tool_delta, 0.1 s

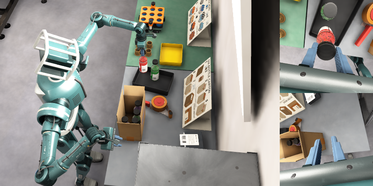R -136 1480 759, 51 82 24, -11 34 -93, 24. L -8 1570 1482, 7 100 -4, -14 -3 -99, 39. Base. Camera 2703, -2 81 59, 100 2 0

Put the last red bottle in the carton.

R500500500 L498536458497501500490 B500500500
